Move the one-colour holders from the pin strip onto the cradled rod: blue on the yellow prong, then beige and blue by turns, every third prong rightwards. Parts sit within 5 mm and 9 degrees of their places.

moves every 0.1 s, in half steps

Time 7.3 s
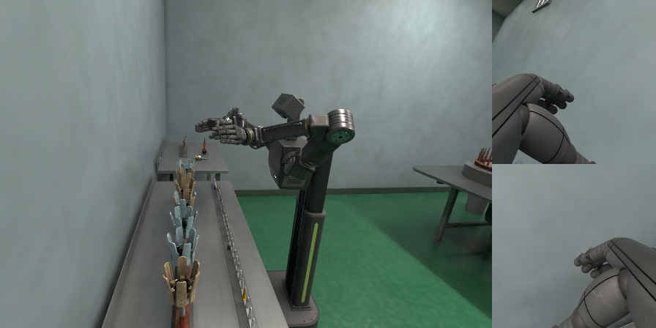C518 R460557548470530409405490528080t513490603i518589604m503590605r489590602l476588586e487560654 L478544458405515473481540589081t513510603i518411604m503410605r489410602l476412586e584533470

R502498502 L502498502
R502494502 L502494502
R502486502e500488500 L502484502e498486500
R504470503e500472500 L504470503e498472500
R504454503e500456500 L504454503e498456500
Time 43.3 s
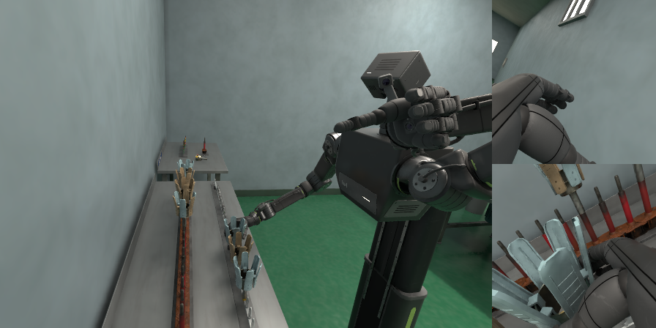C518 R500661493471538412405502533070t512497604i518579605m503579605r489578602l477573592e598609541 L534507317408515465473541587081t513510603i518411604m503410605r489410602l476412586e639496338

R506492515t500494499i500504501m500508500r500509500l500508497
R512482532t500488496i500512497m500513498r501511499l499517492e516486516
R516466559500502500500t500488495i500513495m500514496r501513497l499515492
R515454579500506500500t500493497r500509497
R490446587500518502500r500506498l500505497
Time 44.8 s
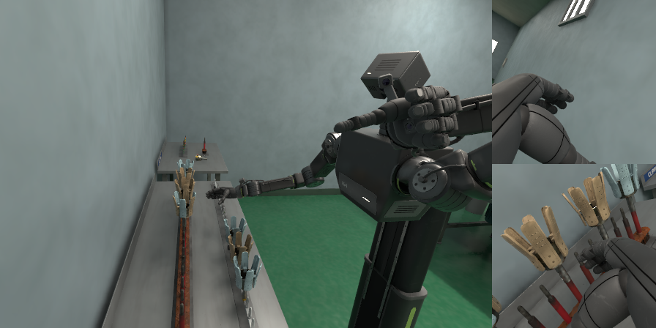C518 R470637532425537445441500581080t512483600i518595601m503596601r490596599l476593582e589606544 L534507317408515465473541587081t513510603i518411604m503410605r489410602l476412586e639496338

R409460558500546502500
R403474541500540502500
R398490520500532502500
R403508499e397514427
R415518484500510500500e408504433
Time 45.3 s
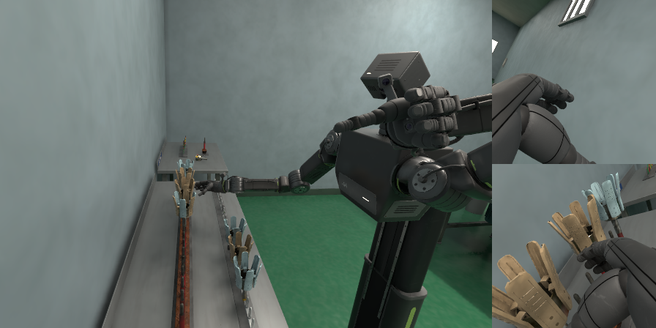C518 R449633541412535467465500593080t512483600i518595601m503596601r490596599l476593582e570610533 L534507317408515465473541587081t513510603i518411604m503410605r489410602l476412586e639496338

R437520477e427498445
R452518479e444498454
R472510484
hold
hold
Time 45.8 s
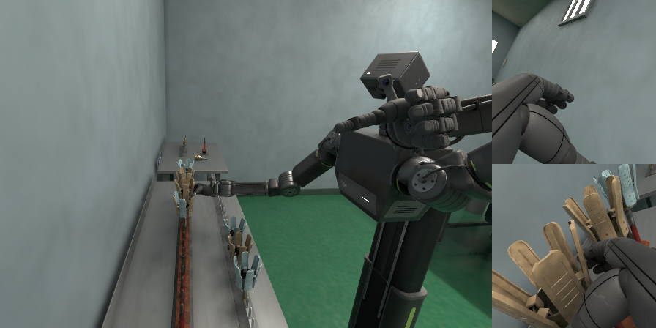C518 R439636538412535468466500594080t512483600i518595601m503596601r490596599l476593582e559610524 L534508317408515465473541587081t513510603i518411604m503410605r489410602l476412586e639496338

hold
R502500500
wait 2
R498498498t500504502i500499501m500498502r500497502l500497502
R497498495t500509504i500494504m500493504r500491503l500493505
R497498495500502500500t500512504i500490504m500488503r500487503l500490506
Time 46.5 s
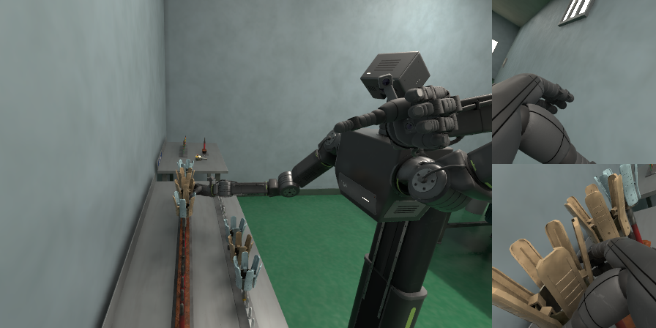C518 R438636537412535468466500594080t512489603i518592603m503591604r490590601l476589585e558610524 L534507317408515465473541587081t513510603i518411604m503410605r489410602l476412586e639496338

Rt500511503i500487504m500488502r500488501l501491505
Rt500508501i500487502m500489501r500489500l501493503
Rt500502500i500504499m500495500r500495500l500497502
Rt500491498m500495500r500495500l500498501
Rm500495500l500496502
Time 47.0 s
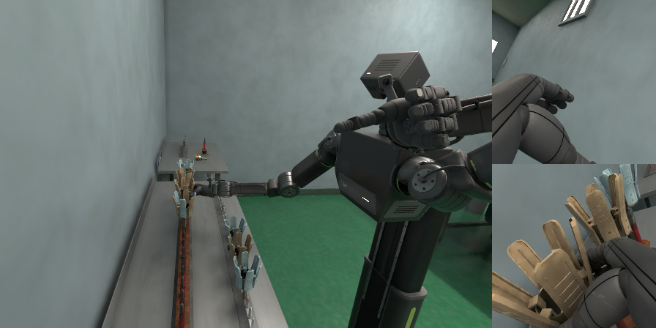C518 R438636537412535469467500594078t512491604i518587605m503578605r490577602l477580590e558610523 L534507317408515465473541587081t513510603i518411604m503410605r489410602l476412586e639496338

Rt500508501i500496501m500499500r500499500l500497501
R502494500t501525503i499489503m500498500
R502478500t502538500i499482503m500495500
R502452500t502539496i499480502m501488499r500492500
R502420502i500480501m501487498r501491500
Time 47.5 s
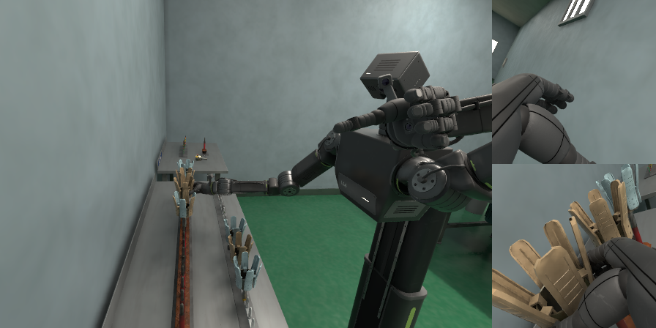C518 R438632537412535469467500594066t513500605i517580607m503577606r489577602l477575592e559609525 L534508317408515465473541587081t513510603i518411604m503410605r489410602l476412586e639496338

R508398501t501537496i500482501r501491500e510468556
R531400494500500500500i500484501r501492500e528474558
R561420484500502500500t500538495i500486501r500493500e551488554
R590468476500506500500t499537495e576514535
R609510471500508502500e593532515
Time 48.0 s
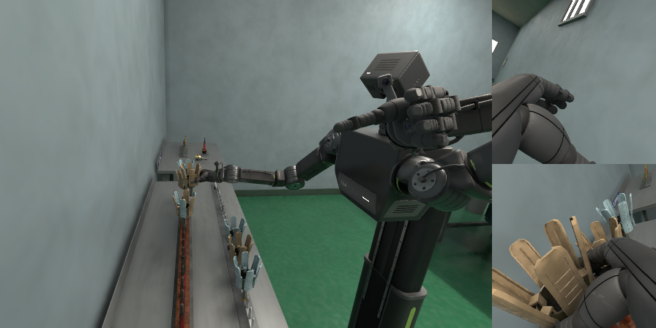C518 R448617535411536471469500595065t513500605i517578607m503577605r489577602l477575592e566606536 L534507317408515465473541587081t513510603i518411604m503410605r489410602l476412586e639496338

R617542470498508502500i500485501
R619554470498508502500r501492500
R619556470498508500500m501488499
R621558470498508500500e611536471
R621558472498508502500e612530467
